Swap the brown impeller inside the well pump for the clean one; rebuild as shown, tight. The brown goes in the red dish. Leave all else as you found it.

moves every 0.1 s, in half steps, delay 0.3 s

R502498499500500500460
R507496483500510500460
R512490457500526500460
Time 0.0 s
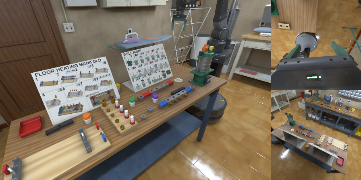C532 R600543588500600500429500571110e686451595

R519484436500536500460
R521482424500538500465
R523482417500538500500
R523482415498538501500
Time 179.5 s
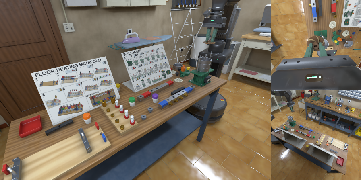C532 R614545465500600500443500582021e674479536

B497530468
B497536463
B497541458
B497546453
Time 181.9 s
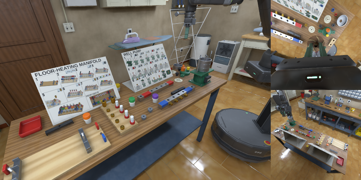C532 R590545504500600500545500589021e682479487

B497554444
B497550448
R502500502 B497546452
B497541457
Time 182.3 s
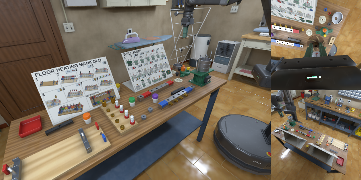C532 R591545511500600500559500581021e677479478

B498535463
B498530469
B498525474
B498520479
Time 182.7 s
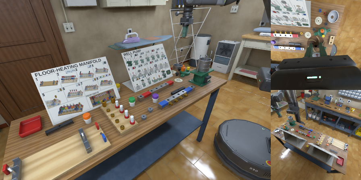C532 R592545518500600500570500571021e673479473

B498514485
B499508492
hold
B501503500
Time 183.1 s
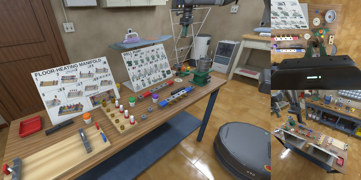C532 R594545522500600500576500565021e670479470

B501506499
B502510499
B503514499
B504518499
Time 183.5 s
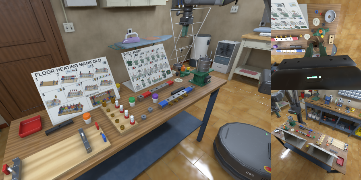C532 R593545522500600500577500564021e669479469

B504522498
B505525498
B506529498
B507533497
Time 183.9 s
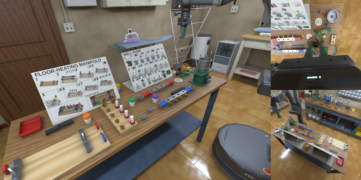C532 R588545518500600500577500564021e665479465

B507536497
B508539497
B508542497
B509546496
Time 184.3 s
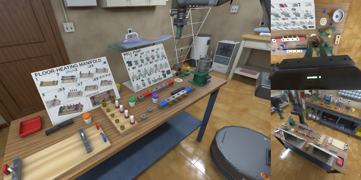C532 R579545511500600500578500563021e655479458

B510549496
B511552496
B511554496
B512557495
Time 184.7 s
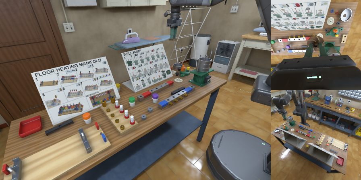C532 R564545501500600500578500562021e641479448

B512559495
B513562495
B513564495
B513566495
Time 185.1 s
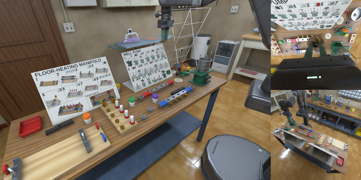C532 R546545488500600500579500561021e622479434

B514567495
B514569494
B514570494
B515572494
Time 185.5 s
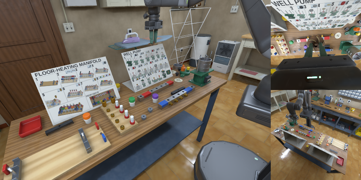C532 R524545473500600500580500560021e600479419

B515573494
B515573494
B515574494
B515574494
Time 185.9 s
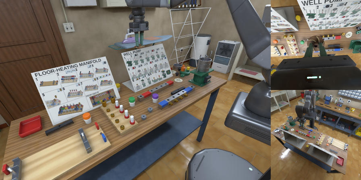C532 R500545458500600500581500558021e576479402

B515574494
B516574494
B516575494
B515574494
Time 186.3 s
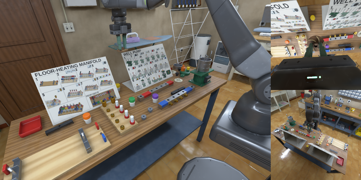C532 R475545442500600500582500557021e549479385

B515573494
B515572494
B515572495
B514570495
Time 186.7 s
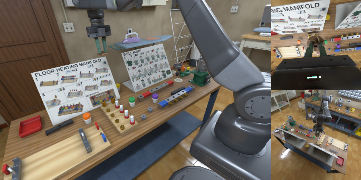C532 R449545427500600500583500555021e522479368

B514569494
B514567494
B513565495
B513563495
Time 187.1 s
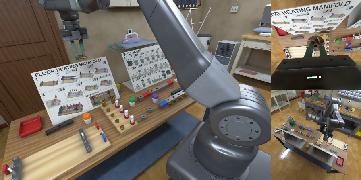C532 R424545413500600500584500554021e496479353

B512561495
B512559495
B512557496
B511554496
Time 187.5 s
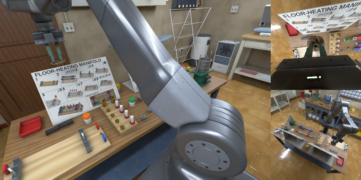C532 R404545402500600500585500553021e472479339

B510551496
B510548496
B509545496
B508542496
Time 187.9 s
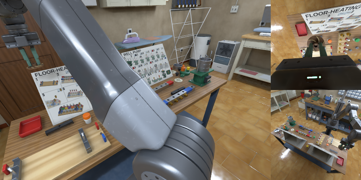C532 R381545389500600500586500551021e451479327

B508539497
B508535497
B507531498
B505528498
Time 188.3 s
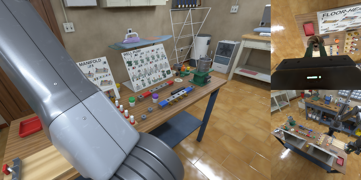C532 R366545381500600500586500550021e434479318

B504525498
B504521498
B504517499
B503513499
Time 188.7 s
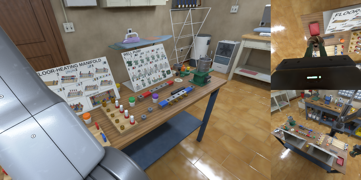C532 R354545376500600500587500550021e422479311

B502509499
B501506499
hold
hold
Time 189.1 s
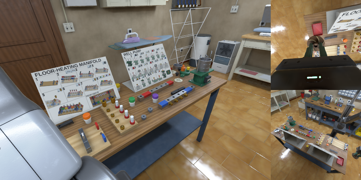C532 R349545373500600500587500549021e415479308

hold
hold
hold
R504528500
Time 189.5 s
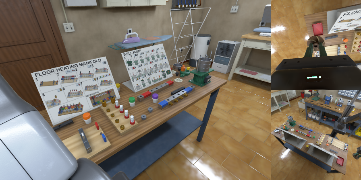C532 R348545373500600500587500549021e413479307

R505560502
R506586504
R509600505
R511606504
R511608504
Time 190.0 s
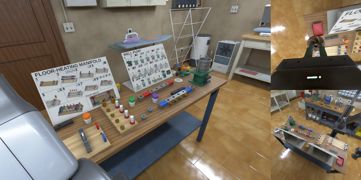C532 R348552373500600500587500549021e413480308

R508608503
R508608503
R509608505
R509608505
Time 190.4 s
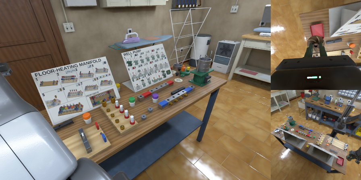C532 R350575374500600500587500549021e410484311

R508602503
R508590503
R507570501
R505546502
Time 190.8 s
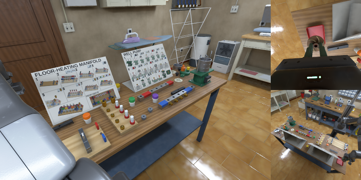C532 R351599375500600500587500549021e405493316

R503522501
hold
hold
hold
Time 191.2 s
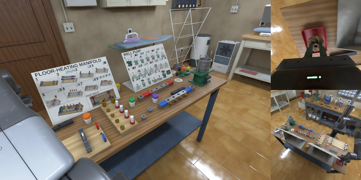C532 R352615376500600500587500549021e401501319

R499516498
R499536498
R499542498
R502532499
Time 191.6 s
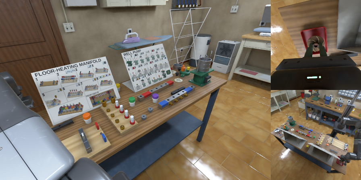C532 R352616376500600500587500549021e401501320

R502518499
hold
hold
R502500499500500500514
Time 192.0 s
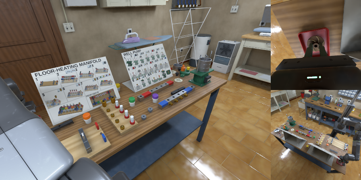C532 R352624376500600500587500549021e399506321

hold
hold
hold
R502494499
R504468498
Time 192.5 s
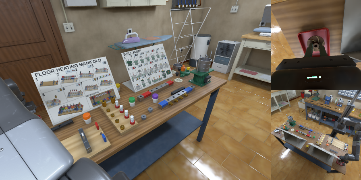C532 R352625376500600500587500549032e398507321

R502442495500498500500
R501432475500484500500
R498434450500470500500
R497432428500466500500
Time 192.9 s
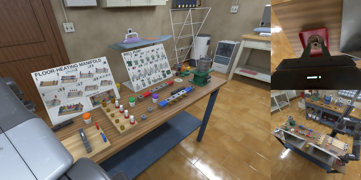C532 R352623376500600500587500549035e399505321

R498432417500464500500
R499432410500464500500
R499432410500464500500
R499432410500464500500
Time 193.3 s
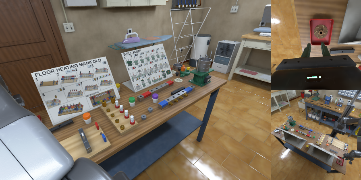C532 R351606364500600500575500567035e403493312

R498432410499464498500
R498430410499464498500
R499430410498464501500
R499432410498464501500
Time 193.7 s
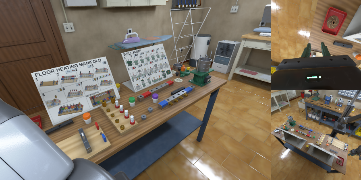C532 R351592344500600501553500585035e408479298

R500432411499464498500
R498432412499464498500
R499432410498466501500
R499432410498466501500
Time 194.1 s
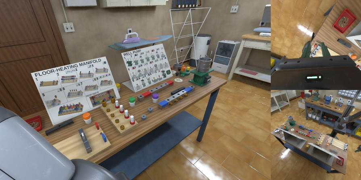C532 R350579327500600500532500595035e416469285

R500430411500464500500
R498432412500464500500
R499434414500464500500
R500442425497464499500
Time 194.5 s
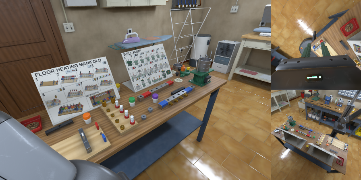C532 R349562305500600500502500600035e425461275

R501454442497458499500
R501476469500434500500
R502492490500406500500
R502500499500392500500
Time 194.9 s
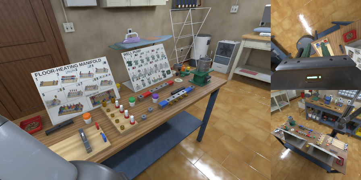C532 R349549288500600500474500597035e432457267

R501498502500398500500
R503498501500436500500
R503500501500476500500
hold
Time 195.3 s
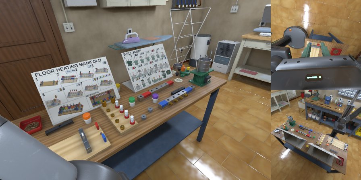C532 R348547285500600500418500558035e434457265

hold
hold
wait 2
R505498502
hold
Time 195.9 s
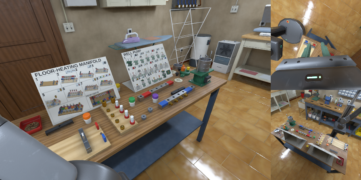C532 R348547285500600500409500541035e433457265

R503498501
hold
hold
hold
B499497500
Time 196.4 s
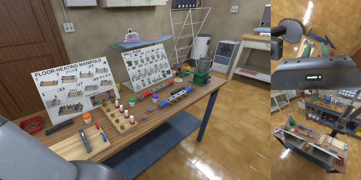C532 R349547285500600500409500541035e434457265

B498493501
B497489502
B496486502
B496483502
B495480503
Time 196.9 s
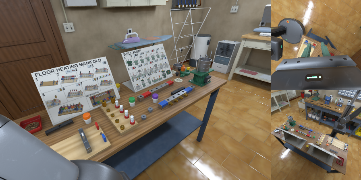C532 R350547285500600500409500541035e435457266

B494477504
B492473504
B491470505
B491466505
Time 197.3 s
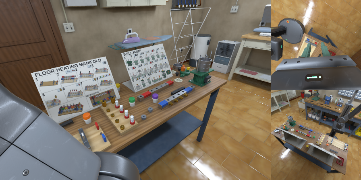C532 R356547288500600500408500540035e441457269

B491463506
B490461506
B488458506
B487455507
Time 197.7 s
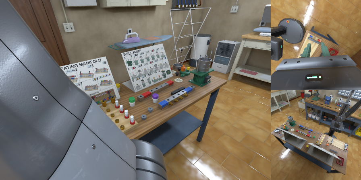C532 R366547291500600500408500539035e453457274

B487452508
B487449508
B486447508
B485445508
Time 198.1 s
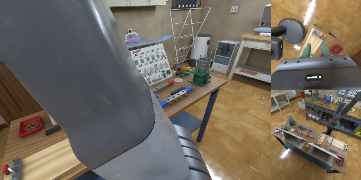C532 R384547297500600500407500537035e470457281

B484443508
B484440509
B484438509
B483436510
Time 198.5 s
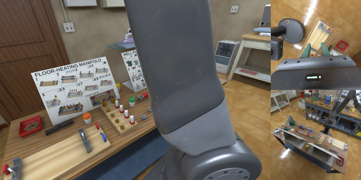C532 R402547304500600500406500535035e491457291

B483435510
B482433510
B482432510
B481430511
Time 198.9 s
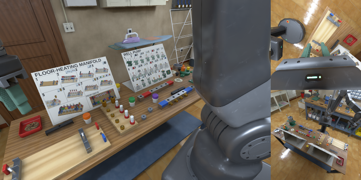C532 R428547314500600500405500532035e515457303

B481429511
B481429511
B481428511
B481427511
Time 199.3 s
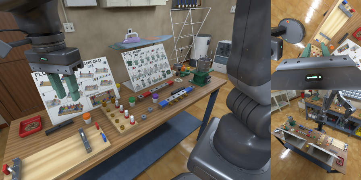C532 R454547325500600500404500529035e541457316

B481426511
B480426511
B480426511
B481427511
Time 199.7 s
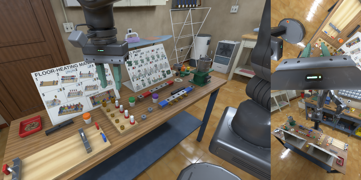C532 R481547338500600500403500526035e568457332

B481427511
B481427511
B480427511
B481428511
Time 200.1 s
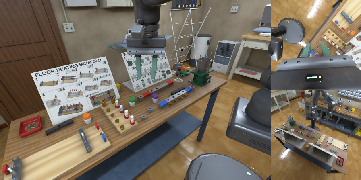C532 R509547352500600500403500523035e596457349

B481429511
B481430511
B482431510
B482432510
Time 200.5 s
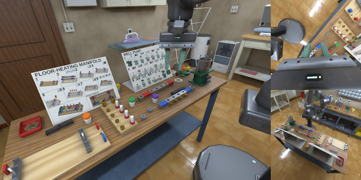C532 R532547365500600500402500520035e622457367

B482434510
B483436510
B484437510
B484439509
